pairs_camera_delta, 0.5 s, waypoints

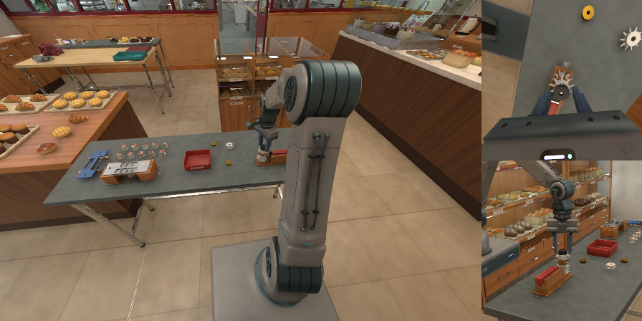R 111 -70 770, 0 68 74, -52 -63 58, 43. Base. Camera 636, 0 -67 -74

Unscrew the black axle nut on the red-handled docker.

position x=+0 y=+0 z=+0 rotation rx=+0.0 ry=+46.9 rz=+50.5 | base forward=+1 left=+0 turn_left=+0.0
